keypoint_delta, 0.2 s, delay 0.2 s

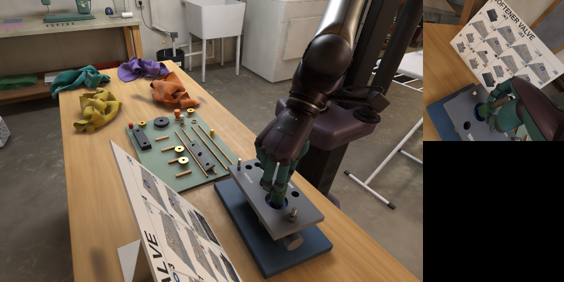R 137 350 343, 1 100 -1, -67 0 -74, 19, tips 16 29 124, 24 64 125, 6 63 125, -10 43 56, -22 41 51. Base. Camera 492, 1 59 80, 100 -1 0

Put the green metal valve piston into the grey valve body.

R498519501493499488513499510t501513496i499493498m500494497r500500500l500500500 B500500500
